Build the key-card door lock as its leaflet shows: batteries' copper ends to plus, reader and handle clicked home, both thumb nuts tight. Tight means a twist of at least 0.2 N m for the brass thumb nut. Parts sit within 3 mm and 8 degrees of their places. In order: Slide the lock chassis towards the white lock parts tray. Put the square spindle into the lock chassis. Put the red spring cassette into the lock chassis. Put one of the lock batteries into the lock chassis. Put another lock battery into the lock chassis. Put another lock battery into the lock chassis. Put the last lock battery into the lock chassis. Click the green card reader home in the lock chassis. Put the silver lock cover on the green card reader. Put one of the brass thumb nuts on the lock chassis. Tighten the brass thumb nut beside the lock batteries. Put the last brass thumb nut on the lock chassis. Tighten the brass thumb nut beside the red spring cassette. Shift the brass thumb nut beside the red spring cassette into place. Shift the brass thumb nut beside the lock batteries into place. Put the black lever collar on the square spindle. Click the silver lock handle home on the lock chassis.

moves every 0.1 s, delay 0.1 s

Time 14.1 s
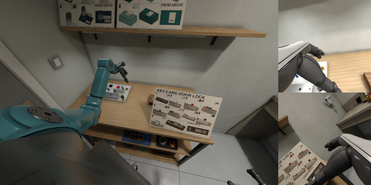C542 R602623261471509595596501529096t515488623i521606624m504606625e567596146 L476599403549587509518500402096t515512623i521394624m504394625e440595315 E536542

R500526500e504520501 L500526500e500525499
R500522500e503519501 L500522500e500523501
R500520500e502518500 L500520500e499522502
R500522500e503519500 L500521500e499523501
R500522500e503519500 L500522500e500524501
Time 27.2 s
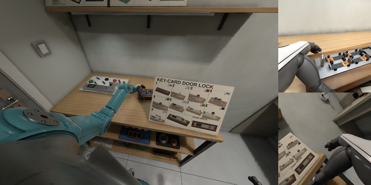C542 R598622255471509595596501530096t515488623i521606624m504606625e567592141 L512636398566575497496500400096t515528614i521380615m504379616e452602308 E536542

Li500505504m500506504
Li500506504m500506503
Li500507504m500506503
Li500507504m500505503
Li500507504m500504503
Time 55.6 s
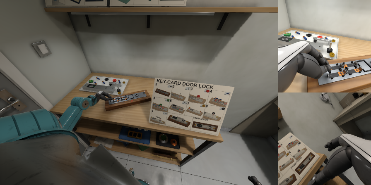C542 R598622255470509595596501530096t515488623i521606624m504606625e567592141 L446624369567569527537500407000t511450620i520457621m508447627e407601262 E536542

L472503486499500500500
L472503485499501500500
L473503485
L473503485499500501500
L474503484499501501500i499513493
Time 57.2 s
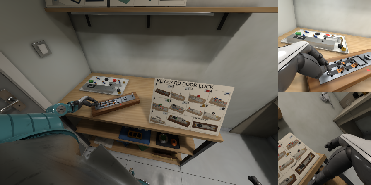C542 R598622255470509595596501530096t515488623i521606624m504606625e566592141 L425624356569569523531500405000t511449619i520459621m509445627e395588249 E536542

L467504495499501501500
L466504497
L467504500499500500500
L467505502499500501500
L467505504
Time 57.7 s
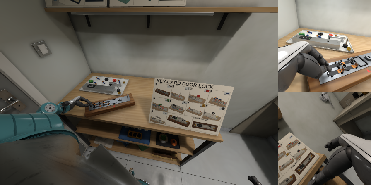C542 R598622255470509595596501530096t515488623i521606624m504606625e566592141 L413623355570569520528500404000t511449619i520460620m509445627e393586251 E536542

L468505507499500501500
L469505510499500501500
L474505516499500501500
L481504521499500501500
L490504523
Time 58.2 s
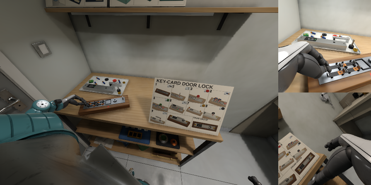C542 R598622256470509595596501530096t515488623i521606624m504606625e566592142 L403624360570569519525500403000t511450620i520461619m509446627e391586260 E536542

L497504523500500501500
L499502516500500500500
Lt509476486
L499500503500500500500
hold
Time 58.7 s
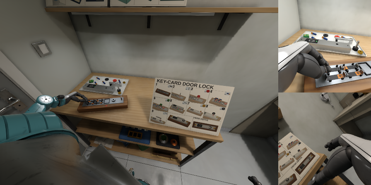C542 R598622255471509595596501530096t515488623i521606624m504606625e567592141 L402625366570569518525500403000t510449619i520461620m509445628e392586265 E536542

hold
R489500498499495499500 L499499502t508481489i500506496m496515492
R477500495497490499500 Lt506500499i501490503m496503496
R465499493496484498500 Lt505522505i501473506m498486500
R455500491495480497500 Lt504529505i501469505m500485499
R449500490495478496500 L498497500t505534505m500486499
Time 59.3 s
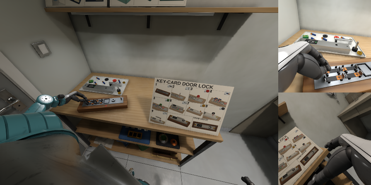C542 R587622253455513589589500545096t515488623i521606624m504606625e576583137 L402624367570569518525500403000t511454620i520450622m504442626e392586266 E536542

R448500490494477496500 L499490499t503519502i500485501m500486499
R448501490495476495500 L500483499t502506500m500491499e492490496
R448502489495476494500 L502481496m500496500
R449504490496476494500 L509489484501503497500
R451505491496477494500 L517500469501505494500
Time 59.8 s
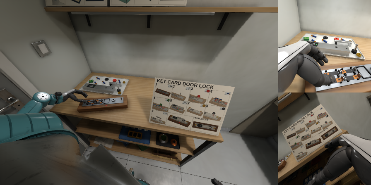C542 R558623246426526562564499577096t515488623i521606624m504606625e591574139 L403617365570570517524500403039t515480624i521427625m504425625e389582262 E536542

R461507493497481495500 L524512457501507491500m500501500
R472508494498486496500 L528518452502508490500
R485506497499492498500 L530522450502509490500
L530522450501510490500
L530522450501510489500
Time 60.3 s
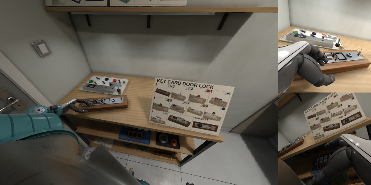C542 R543626242415533541543499590096t515488623i521606624m504606625e597575145 L417624342581558509512500401038t515480624i521427625m504426625e400591243 E536542

L530522450500509489500
L530523450500509489500
L530523449500510490500e521504476
L530523450499510490500e520502479
L530523450499509490500e519502481
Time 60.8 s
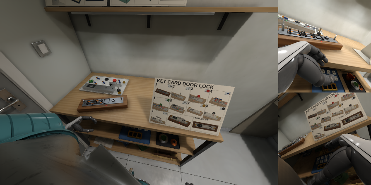C542 R543626242415533541543499590096t515488623i521606624m504606625e597574145 L433635315591542496495500400038t515480624i521426625m504426625e412595229 E536542

L531522451499509490500
L530522450498509490500
L529522451498509490500e508497490
L528521454498509491500e499494493
L523517462498508493500e496495497
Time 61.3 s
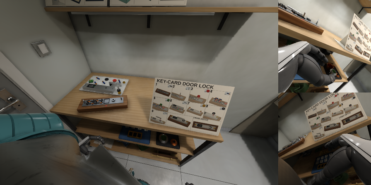C542 R543626242415533541543499590096t515488623i521606624m504606625e597575145 L449646289595524481480501402038t515480624i521426625m504426625e419595222 E536542

L517512472498506495500e499499499
L509507485499503497500
hold
L500500500
hold
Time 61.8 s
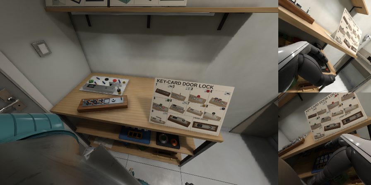C542 R543626242415533541543499590096t515488623i521606624m504606625e597575145 L455650279595517474474501403038t515480624i521426625m504426625e419594222 E536542

hold
B500500502
B501502506
B503505512
B505508519
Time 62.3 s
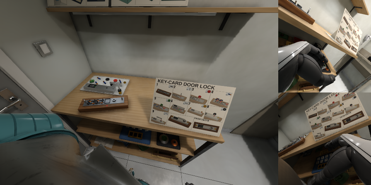C542 R543626242415533541543499590096t515488623i521606624m504606625e597575146 L455650279595518474474501404038t515480624i521426625m504426625e419594222 E536542

B506511526
B507513532
B508515538
B509518543
B510520549
